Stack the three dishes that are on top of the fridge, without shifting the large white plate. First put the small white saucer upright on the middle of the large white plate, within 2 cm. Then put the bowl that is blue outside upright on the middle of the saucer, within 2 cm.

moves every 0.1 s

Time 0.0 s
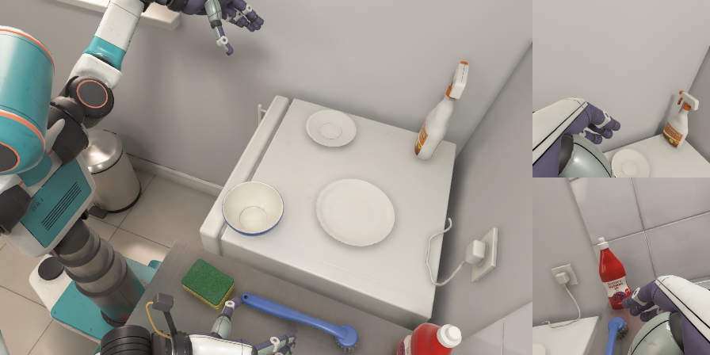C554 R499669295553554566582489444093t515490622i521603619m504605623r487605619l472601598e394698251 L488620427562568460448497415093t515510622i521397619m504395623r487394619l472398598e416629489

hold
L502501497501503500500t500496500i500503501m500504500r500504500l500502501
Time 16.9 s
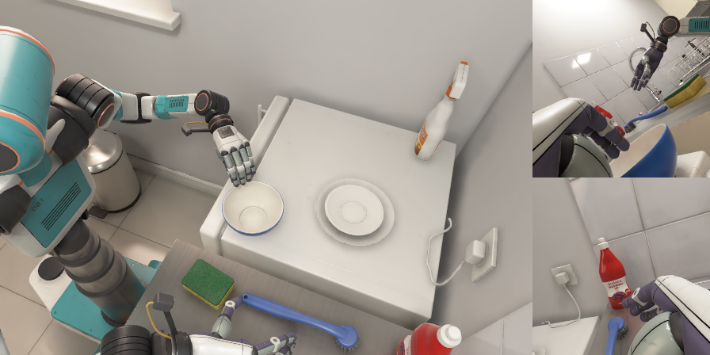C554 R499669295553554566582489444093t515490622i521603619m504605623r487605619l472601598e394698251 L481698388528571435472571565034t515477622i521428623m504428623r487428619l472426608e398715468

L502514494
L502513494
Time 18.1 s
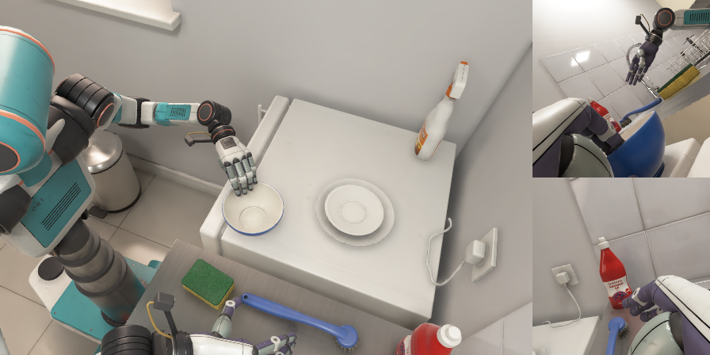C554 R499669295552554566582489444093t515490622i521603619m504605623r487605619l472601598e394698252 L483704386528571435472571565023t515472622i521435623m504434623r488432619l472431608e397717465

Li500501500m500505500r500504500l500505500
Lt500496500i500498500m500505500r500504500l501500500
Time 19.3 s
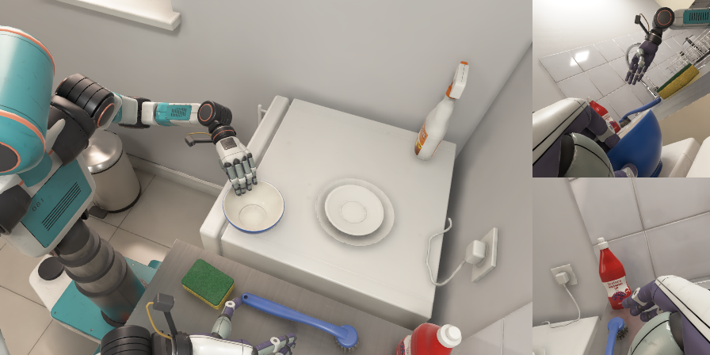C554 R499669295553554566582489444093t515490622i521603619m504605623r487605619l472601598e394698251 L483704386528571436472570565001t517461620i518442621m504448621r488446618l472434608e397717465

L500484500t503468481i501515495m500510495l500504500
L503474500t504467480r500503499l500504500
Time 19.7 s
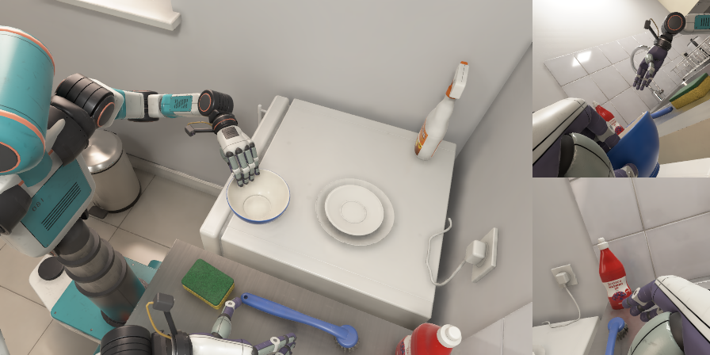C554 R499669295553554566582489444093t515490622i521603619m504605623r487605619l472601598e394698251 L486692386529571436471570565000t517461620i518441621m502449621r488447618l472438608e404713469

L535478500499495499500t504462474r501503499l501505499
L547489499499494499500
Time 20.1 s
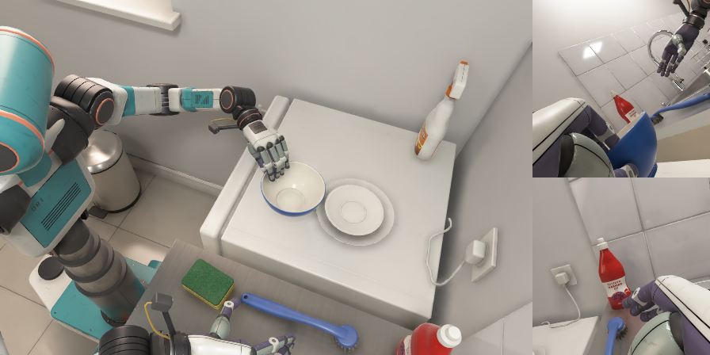C554 R499669294553554566582489443093t515490622i521603619m504605623r487605619l472601598e393698251 L506688386534571439465570562000t517461620i519442621m502450621r488448618l473439607e420707471

L554500501499493499500
L553500501499493499500
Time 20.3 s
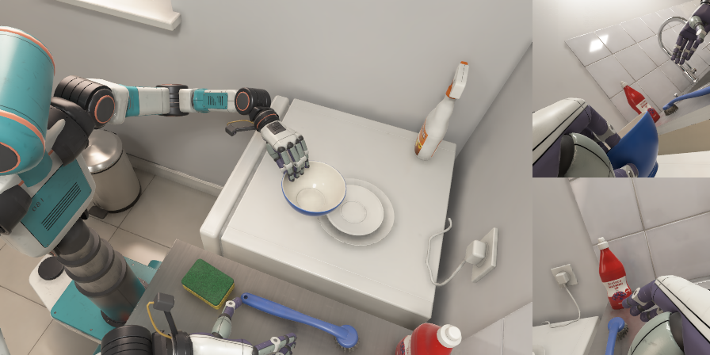C554 R499669295553554566582489444093t515490622i521603619m504605623r487605619l472601598e394698252 L518689386537571440462570560000t517461620i520442621m502450621r488448618l473438607e428706469

L552499500499492499500t503462474i500518493l499500500
L548502499500493499500
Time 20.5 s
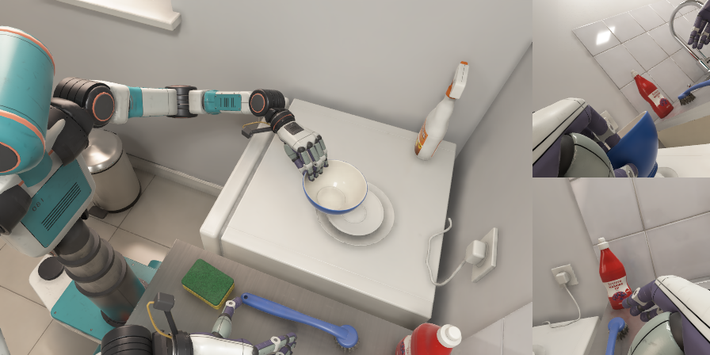C554 R499669295553554566582489444093t515490622i521603619m504605623r487605619l472601598e394698252 L530689386540571442459570558000t517461620i519442621m502450621r488448618l473438607e436705466

L542505499500495499500
L532507498499496499500
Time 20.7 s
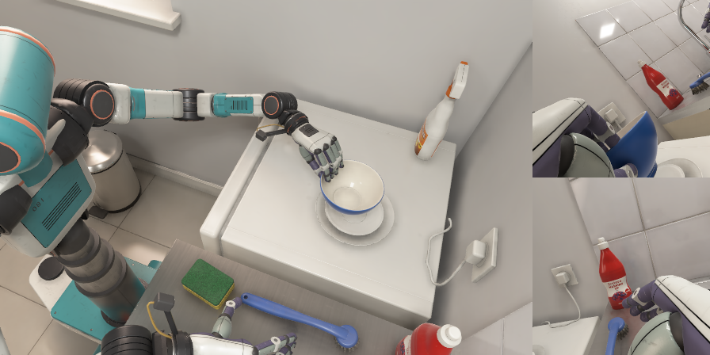C554 R499669295553554566582489444093t515490622i521603619m504605623r487605619l472601598e394698251 L538690387542571444457570557000t517461620i519442621m502450621r488448618l473438608e441704462

L523508498499497499500
L514506499500498498500
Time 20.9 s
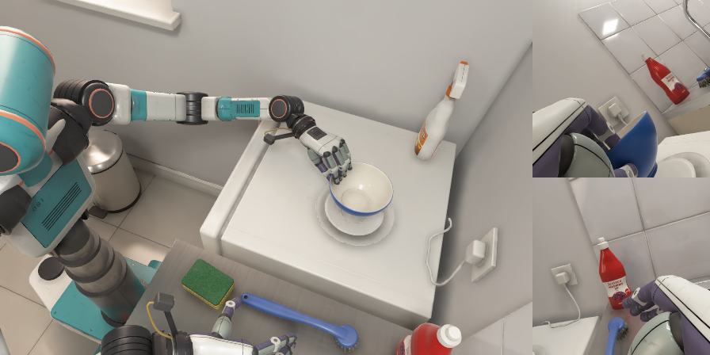C554 R499669295553554566582489444093t515490622i521603619m504605623r487605619l472601598e394698251 L543692386543571444456570556000t517461620i519442621m502450621r488448618l472438608e444705459

L506502500
hold
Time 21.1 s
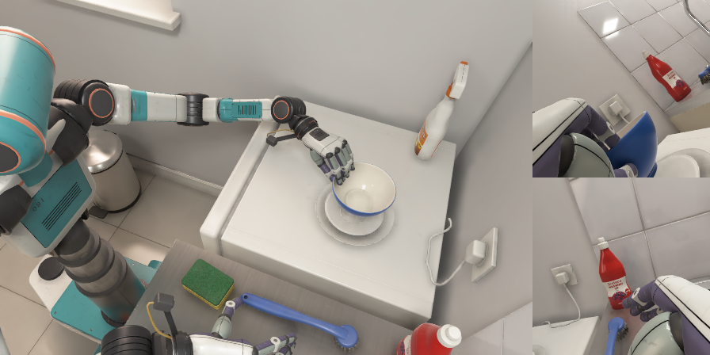C554 R499669295553554566582489444093t515490622i521603619m504605623r487605619l472601598e394698251 L544693386544571445456570556000t517461620i519442621m502450621r488448618l472438608e445705458

hold
Lt502463474i501519492l499500500
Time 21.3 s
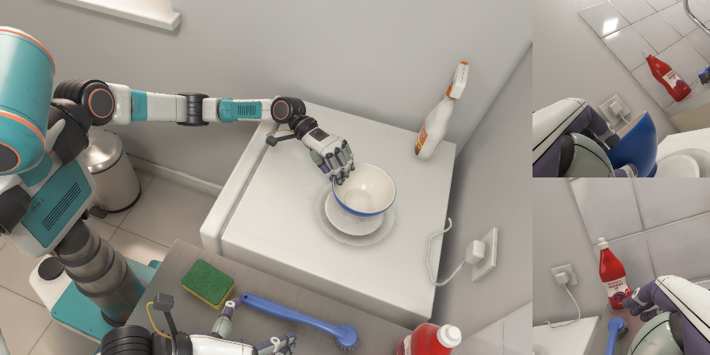C554 R499669295553554566582489444093t515490622i521603619m504605623r487605619l472601598e394698251 L544693386544571445456570556000t517461620i519442621m502450621r488448618l472438608e445705458

L498503499
L496512497
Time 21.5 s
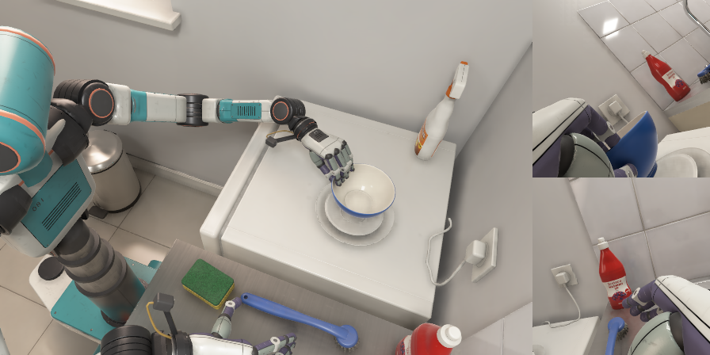C554 R499669295553554566582489444093t515490622i521603619m504605623r487605619l472601598e394698251 L544694386544571445456570556000t516461620i520443621m502450621r488448618l472437608e445706458

L496516496
L497514497t502463475i500517494
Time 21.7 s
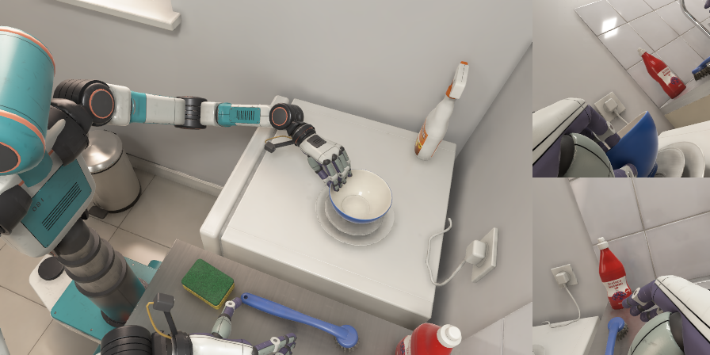C554 R499669295553554566582489444093t515490622i521603619m504605623r487605619l472601598e394698251 L543698385544571445456570556000t516461620i520443621m502450621r488447618l472437608e443708457

L498510499
L498508500i501518493
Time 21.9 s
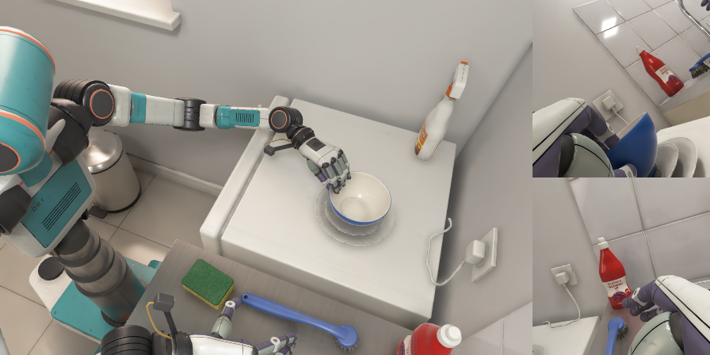C554 R499669295553554566582489444093t515490622i521603619m504605623r487605619l472601598e394698251 L543701385544571445456571556000t516461620i518441621m502450621r488448618l472437608e442709456

L499505500t502463475i502520492r500502499l501501500
hold
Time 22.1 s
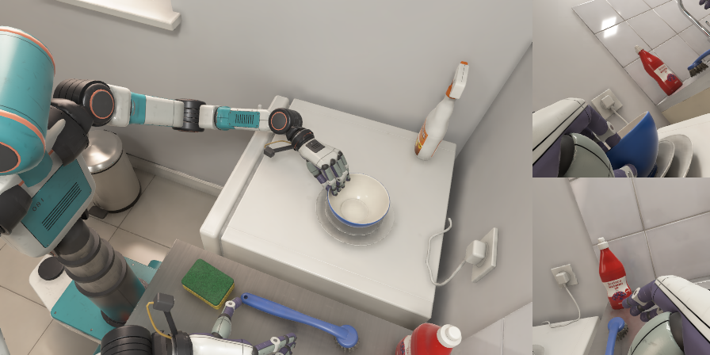C554 R499669295553554566582489444093t515490622i521603619m504605623r487605619l472601598e394698251 L543702385544571445456571556000t516461620i520442621m502450621r488447618l473436608e442709456

L499499500i500518493
hold
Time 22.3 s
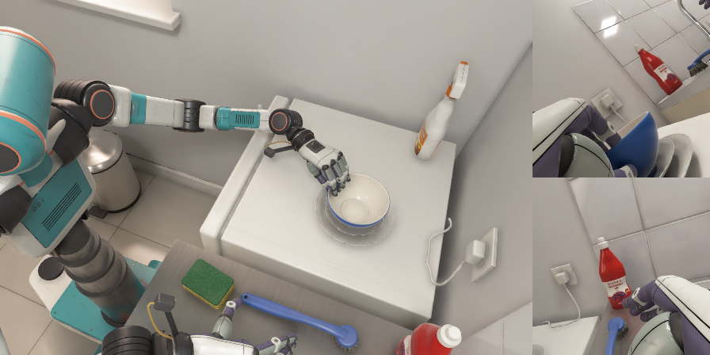C554 R499669295552554566582489444093t515490622i521603619m504605623r487605619l472601598e394698251 L543702385544571445456570556000t516461620i521442621m502450621r488447618l473436608e442710456

Li499517493l499502500
hold
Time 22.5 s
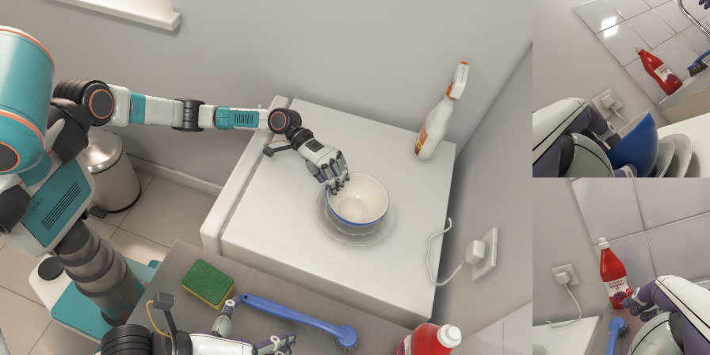C554 R499669295552554566582489444093t515490622i521603619m504605623r487605619l472601598e394698252 L542702385544571445456570556000t516461620i519442621m502449621r488447618l473437608e441709456

hold
L501498497t502463475i502519492l499502500
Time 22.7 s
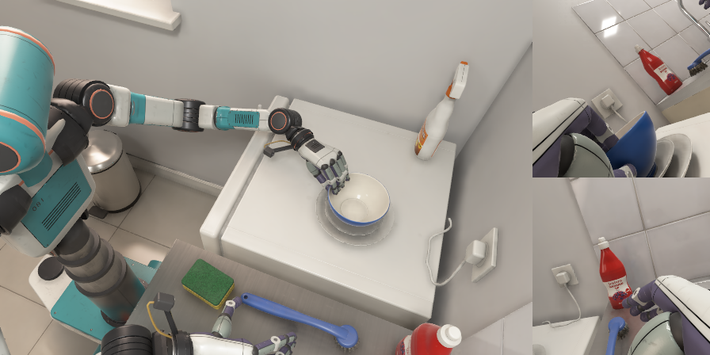C554 R499669295552554566582489444093t515490622i521603619m504605623r487605619l472601598e394698252 L543702385544571445456570556000t516460620i517443621m502450621r488448618l472438608e442709456

L501498496
Lt501463475i501517493l499503500
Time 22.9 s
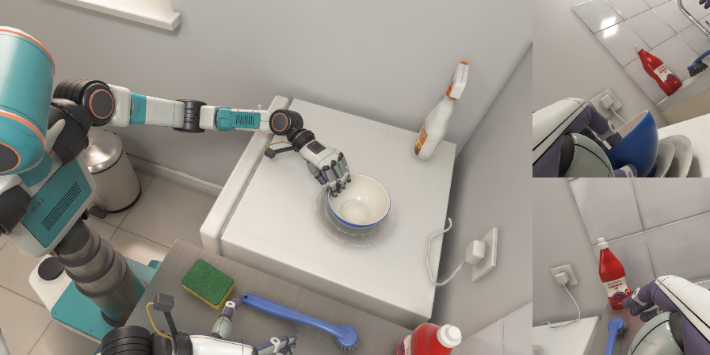C554 R499669294553554566582489444093t515490622i521603619m504605623r487605619l472601598e394698251 L543702384544571445456570556000t516461620i522443621m502450621r488447618l473436608e442709455

Li498514495
hold
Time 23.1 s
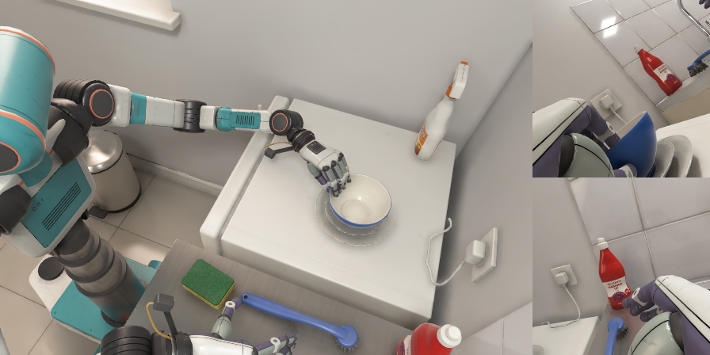C554 R499669294553554566582489444093t515490622i521603619m504605623r487605619l472601598e394698251 L543702384544571445456570556000t516460620i519442621m502450621r488448618l472438608e442710455

Li501518493l499504499
L499499501t500472485i501514495m503508496r500501500l499503500
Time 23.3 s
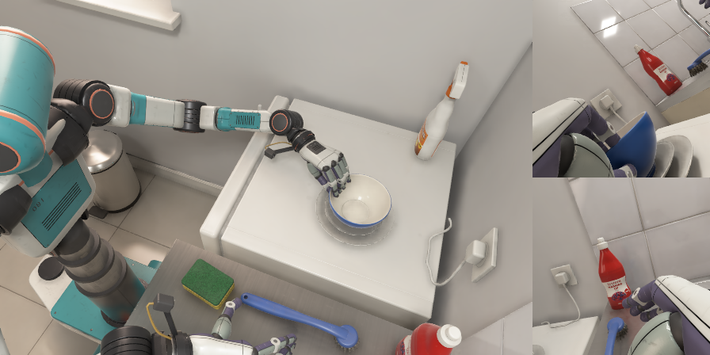C554 R499669294553554566582489443093t515490622i521603619m504605623r487605619l472601598e394698251 L543702384544571445456570556000t516461620i520442621m502450621r488448618l472439608e442710455

Lt499491497i500504499m501502499l500501500
Lt499500500i499499500m499500500r500499500l500499500
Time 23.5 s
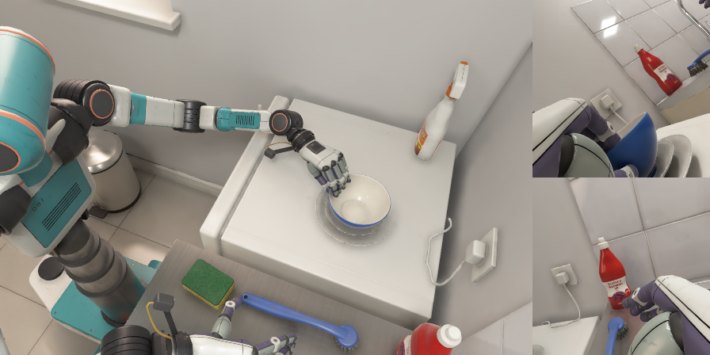C554 R499669295553554566582489444093t515490622i521603619m504605623r487605619l472601598e394698251 L543702384544571445456571556002t517462621i520441621m503449621r488448618l472438608e442710455

Lt499500499i499499500m498499500
Li499500500m499499500r500498500
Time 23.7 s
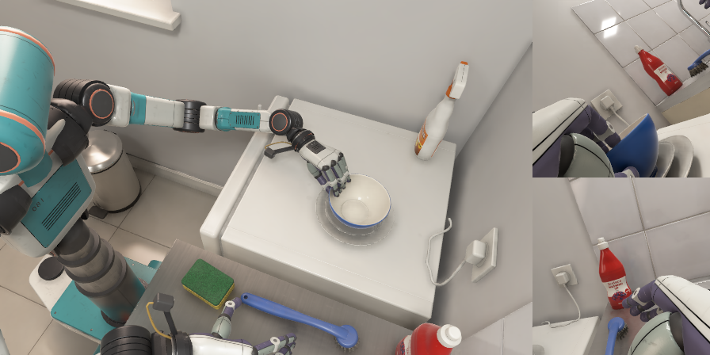C554 R499669295553554566582489444093t515490622i521603619m504605623r487605619l472601598e394698251 L543702384544571445456571556005t516464621i519440621m502448621r488447618l472437608e442710455

Lt499499499i500499500m500499500r500498500
Lt499501499i500497500m499497500r500496500l499497500
Lr500497500
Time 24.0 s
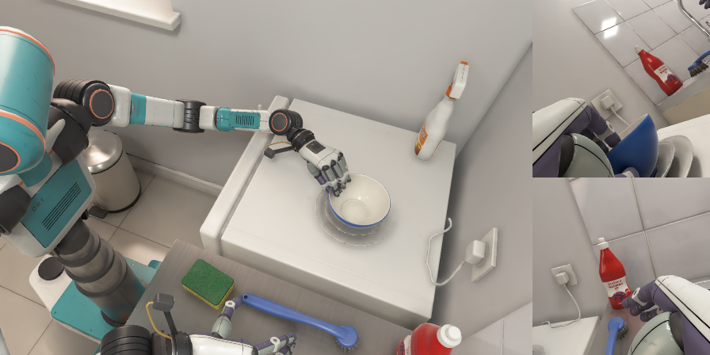C554 R499669295553554566582489444093t515490622i521603619m504605623r487605619l472601598e394698251 L543702384544571445457571556007t516465620i519439622m502447621r488445618l472437608e442710455

L499498500l499495500
L498492502t500506500i500492501m500492500r500491501l500492500
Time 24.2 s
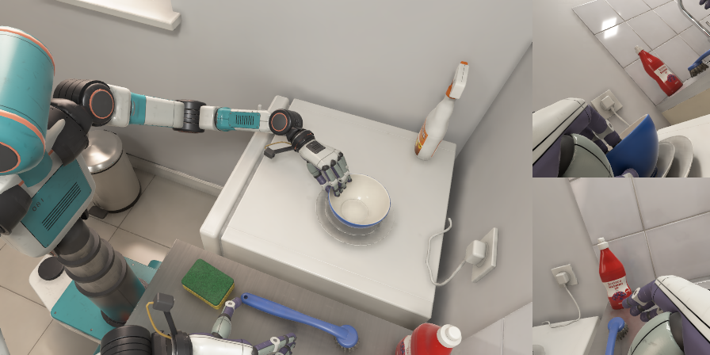C554 R499669295553554566582489444093t515490622i521603619m504605623r487605619l472601598e394698251 L543702384544570445457571556010t515466620i519437621m501445621r488444618l471434608e442710455

L496485505t499511501i501487501m501487501l501494500
L495481507t500515501i502484501m500487501r500487501l501492499
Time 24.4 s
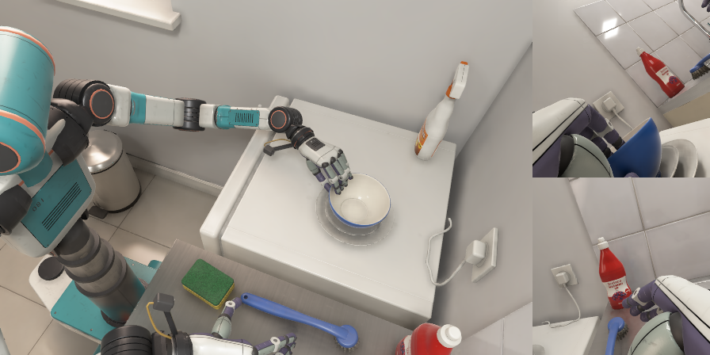C554 R499669295553554566582489444093t515490622i521603619m504605623r487605619l472601598e394698251 L542699385544570445457571555023t515472621i519430622m501438622r488437618l472428608e442708457

L493481508500500501500t500507501i502494500m502493501r500494501l500499500
L492480510i501495501m501494501r500493501l500498500
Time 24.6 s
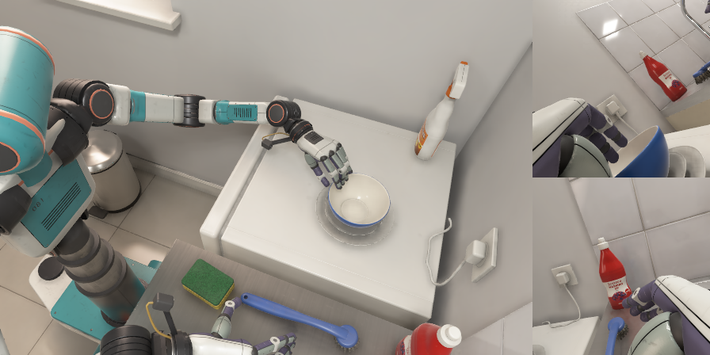C554 R499669295553554566582489444093t515490622i521603619m504605623r487605619l472601598e394698251 L541695387544571445456571556038t515480621i521422623m502431622r488431619l472425608e442706459

L490477513501500501500t500502500i500494500m502493500r500493500l500496499
L486472518502500501500t500505500i500491500m501490500r500490500l500493499
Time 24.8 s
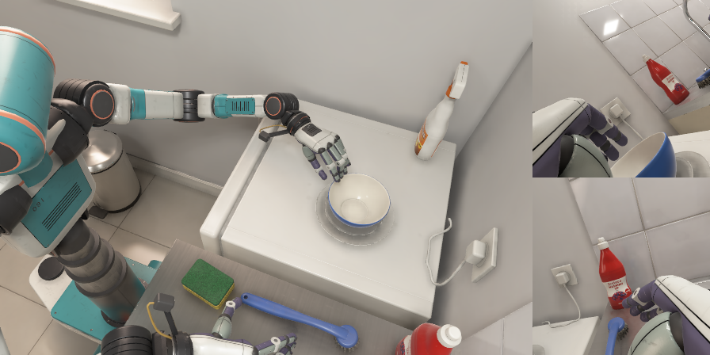C554 R499669295552554566582489444093t515490622i521603619m504605623r487605619l472601598e394698251 L539690389544571445456570556041t515480622i521419623m503428623r488427620l472424608e441704462

L483468521502500501500m501492500l500494499
L483467521502500501500l500496499
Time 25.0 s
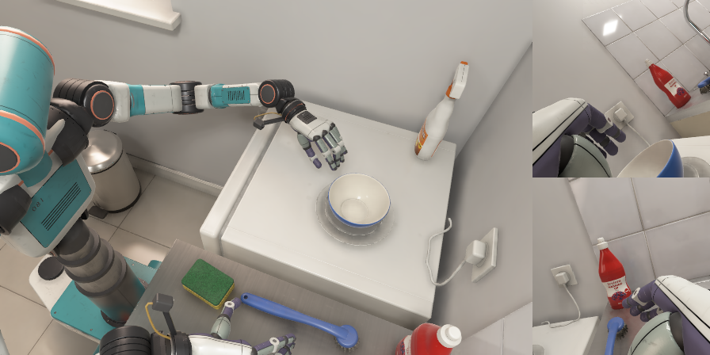C554 R499669294553554566582489443093t515490622i521603619m504605623r487605619l472601598e393698251 L535683394543572446455569557051t515483621i521414623m504422623r488421619l472420607e440700467

R500500500 L486473518i500501500
R501500500 L490480515501500501500r500499500
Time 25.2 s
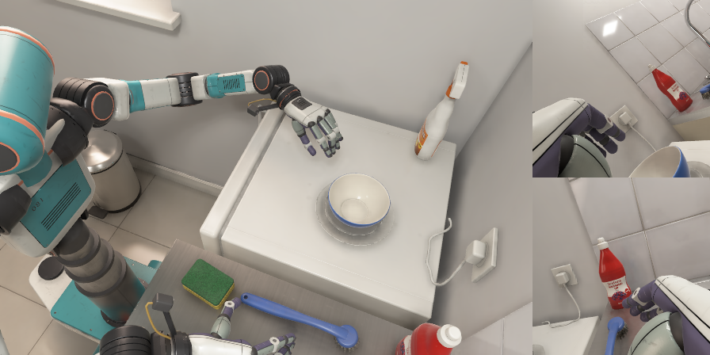C554 R499669295553554566582489444093t515490622i521603619m504605623r487605619l472601598e393698251 L532677398543574447455568558053t515484622i521413623m504420623r488420619l472418606e438696471

L493486510501500501500i500502500
R500499501 L496493505i500502500
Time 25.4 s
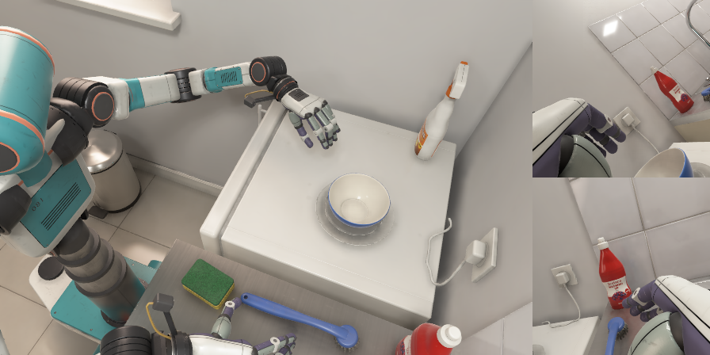C554 R499669295552554566582489444093t515490622i521603619m504605623r487605619l472601598e394698252 L530674400542574448454567558052t515484622i521415623m504420623r487420619l472418606e438694473

Li500503500
Li500503500
